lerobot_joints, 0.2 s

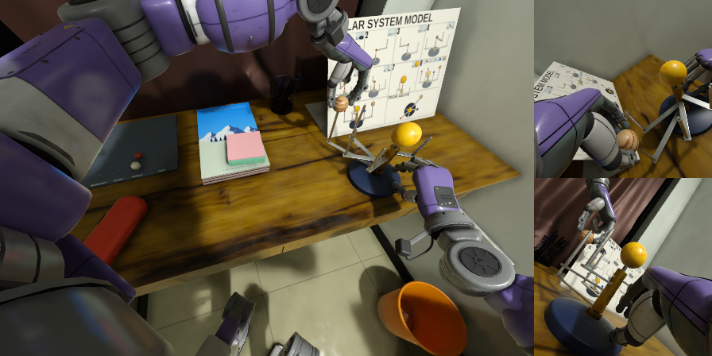R joints 93 59 -95 117 -45 -42 114, 573 -112 51, 68 30 -67, 61 27 74, 25, tips 14 21 126, 21 61 126, 4 62 126, -12 62 122. L joints 125 39 -83 87 88 -59 6, 626 84 162, -1 -4 -100, -73 68 -3, 32, tips 15 -22 124, 24 -69 125, 6 -69 126, -10 -43 56. Torso joints 297. Base. Head 30 55. Camera 182 36 417, 50 29 -82, 50 -87 0
{"right_j1.pos": 93.4, "right_j2.pos": 58.6, "right_j3.pos": -95.1, "right_j4.pos": 117.2, "right_j5.pos": -45.3, "right_j6.pos": -42.2, "right_j7.pos": 114.0, "right_grip.pos": 26, "right_thumb_x.pos": 14.0, "right_thumb_y.pos": 21.3, "right_thumb_z.pos": 125.7, "right_index_x.pos": 21.0, "right_index_y.pos": 61.3, "right_index_z.pos": 125.8, "right_middle_x.pos": 4.1, "right_middle_y.pos": 61.5, "right_middle_z.pos": 125.7, "right_ring_x.pos": -12.4, "right_ring_y.pos": 62.3, "right_ring_z.pos": 121.8, "left_j1.pos": 124.7, "left_j2.pos": 39.2, "left_j3.pos": -82.8, "left_j4.pos": 87.1, "left_j5.pos": 88.1, "left_j6.pos": -58.8, "left_j7.pos": 5.9, "left_grip.pos": 33, "left_thumb_x.pos": 15.0, "left_thumb_y.pos": -22.3, "left_thumb_z.pos": 124.4, "left_index_x.pos": 23.7, "left_index_y.pos": -69.2, "left_index_z.pos": 125.2, "left_middle_x.pos": 6.1, "left_middle_y.pos": -69.3, "left_middle_z.pos": 125.6, "left_ring_x.pos": -10.0, "left_ring_y.pos": -43.3, "left_ring_z.pos": 56.0, "t1.pos": 296.9, "forward.pos": 0.0, "left.pos": 0.0, "turn_left.pos": 0.0, "pan.pos": 30.0, "tilt.pos": 54.9}

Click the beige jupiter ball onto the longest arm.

{"right_j1.pos": 93.4, "right_j2.pos": 58.6, "right_j3.pos": -95.2, "right_j4.pos": 117.2, "right_j5.pos": -45.2, "right_j6.pos": -42.1, "right_j7.pos": 114.0, "right_grip.pos": 30, "right_thumb_x.pos": 13.6, "right_thumb_y.pos": 18.0, "right_thumb_z.pos": 126.7, "right_index_x.pos": 21.0, "right_index_y.pos": 61.2, "right_index_z.pos": 125.8, "right_middle_x.pos": 4.1, "right_middle_y.pos": 61.0, "right_middle_z.pos": 125.3, "right_ring_x.pos": -12.5, "right_ring_y.pos": 62.6, "right_ring_z.pos": 121.8, "left_j1.pos": 125.5, "left_j2.pos": 39.0, "left_j3.pos": -82.3, "left_j4.pos": 87.0, "left_j5.pos": 88.6, "left_j6.pos": -59.9, "left_j7.pos": 6.0, "left_grip.pos": 36, "left_thumb_x.pos": 15.0, "left_thumb_y.pos": -20.8, "left_thumb_z.pos": 124.4, "left_index_x.pos": 23.7, "left_index_y.pos": -71.7, "left_index_z.pos": 125.2, "left_middle_x.pos": 6.1, "left_middle_y.pos": -71.8, "left_middle_z.pos": 125.6, "left_ring_x.pos": -10.0, "left_ring_y.pos": -43.4, "left_ring_z.pos": 56.0, "t1.pos": 296.8, "forward.pos": 0.0, "left.pos": -0.1, "turn_left.pos": 0.0, "pan.pos": 30.0, "tilt.pos": 55.0}
